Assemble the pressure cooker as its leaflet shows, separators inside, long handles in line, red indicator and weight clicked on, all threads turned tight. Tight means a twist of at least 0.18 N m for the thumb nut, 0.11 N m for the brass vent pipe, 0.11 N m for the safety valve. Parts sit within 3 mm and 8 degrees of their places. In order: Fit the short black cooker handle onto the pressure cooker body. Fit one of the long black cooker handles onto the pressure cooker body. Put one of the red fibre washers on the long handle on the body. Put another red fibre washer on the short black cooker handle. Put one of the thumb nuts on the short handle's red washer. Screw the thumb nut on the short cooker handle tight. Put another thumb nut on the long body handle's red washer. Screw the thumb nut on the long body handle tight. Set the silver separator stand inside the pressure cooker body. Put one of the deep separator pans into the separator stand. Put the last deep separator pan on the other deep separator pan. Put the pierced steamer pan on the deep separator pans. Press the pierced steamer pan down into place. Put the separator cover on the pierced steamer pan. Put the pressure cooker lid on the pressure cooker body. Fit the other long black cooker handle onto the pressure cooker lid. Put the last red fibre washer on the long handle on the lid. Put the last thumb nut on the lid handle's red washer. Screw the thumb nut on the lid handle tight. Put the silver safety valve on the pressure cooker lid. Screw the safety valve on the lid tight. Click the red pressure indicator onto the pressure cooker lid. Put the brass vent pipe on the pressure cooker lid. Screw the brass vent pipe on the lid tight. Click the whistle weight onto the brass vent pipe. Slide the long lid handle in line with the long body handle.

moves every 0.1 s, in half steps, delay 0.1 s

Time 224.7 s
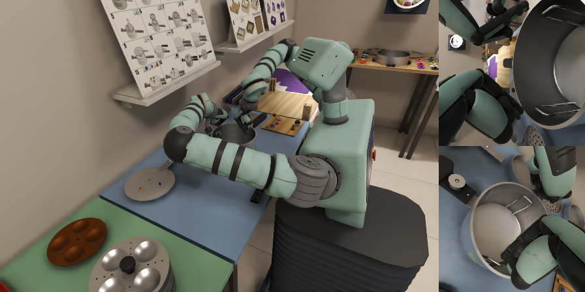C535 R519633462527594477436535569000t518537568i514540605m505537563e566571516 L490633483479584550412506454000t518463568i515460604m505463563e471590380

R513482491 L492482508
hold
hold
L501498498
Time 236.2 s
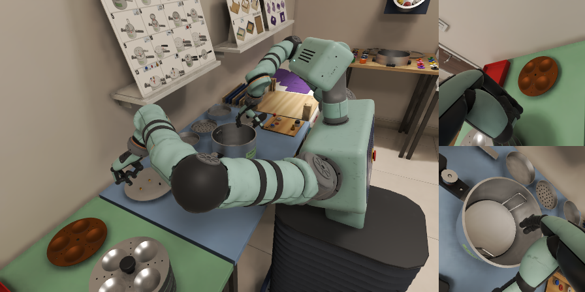C535 R523631465527593477437535570080t512471591i517609591m503607593e571570518 L429622382500600500595500533000t518463568i515460604m505463563e487571323

R499490502t500504504i500493506m500496505
R494476507501498502500t500511509i500487509m500488509
R479464517503498505500t500511509i500487509
R454454533505498505500t500509506i500487508m500487508
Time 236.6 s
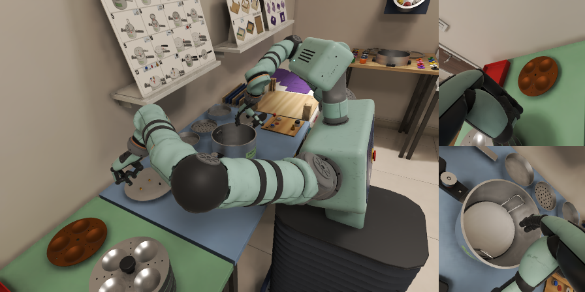C535 R520626467526594478436534569080t512478597i518599598m504600599e572568517 L429622382500600500595500533000t518463568i515460604m505463563e487571323

R431462545506496508500i500495503m500495503
R419482552508496510500t500504502i500495503m500495503
R412502557509496511500t500504502m500497502
R412518557509496511500t500504502m500499501
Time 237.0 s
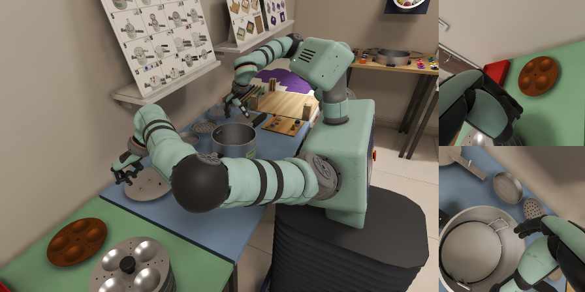C535 R505622476522596483433528569080t512483600i517593602m504594603e568568515 L429622382500600500595500533000t518463568i515460604m505463563e487571323

R417532554508496510500t500507502i500490504m500493502
R419540552507496512500t500499499i500499500m500499500
R420548550507496512500t500504501i500498501m500498501
R422554549507494512500t500499500i500504498m500502499
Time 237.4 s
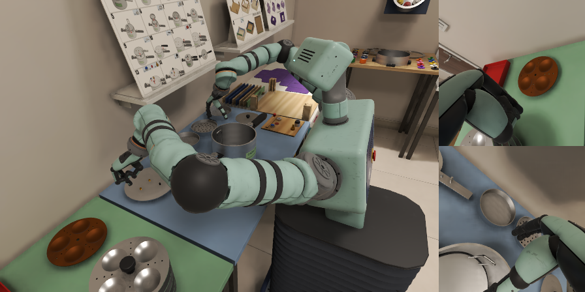C535 R485629489516598488429520568080t512488602i517587605m504590605e559575514 L428622382500600500595500533000t518463568i515460604m505463563e487571323

R425558548509494513500
R427560546509496513500
R427562546507496512500m500501500
R428564544506496514500
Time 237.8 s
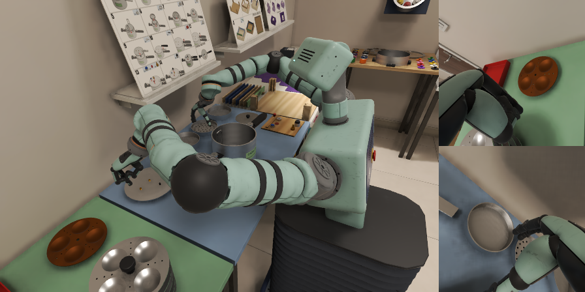C535 R465644500509599495426510566080t512488602i518591603m504591604e550587511 L428622382500600500595500533000t518463568i515460604m505463563e487571323

R433564542506496514500
R439562539507496512500
R452550530506496510500
R470534519504498507500
